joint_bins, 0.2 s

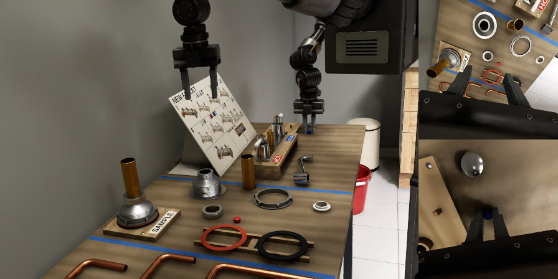R joints 76 44 -123 110 -51 -24 48, 384 -313 15, 0 0 -100, -97 -23 0, 17. L joints 125 50 -122 133 -72 13 -78, 401 329 319, 0 0 -100, -92 -39 0, 59. Torso joints 883. Base. Camera -238 1139 553, 58 -75 -33, -81 -58 -10

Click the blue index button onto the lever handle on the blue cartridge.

134 127 130 139 119 127 140 0 128 128 128 128 128 128 128 138 128 128 128 128
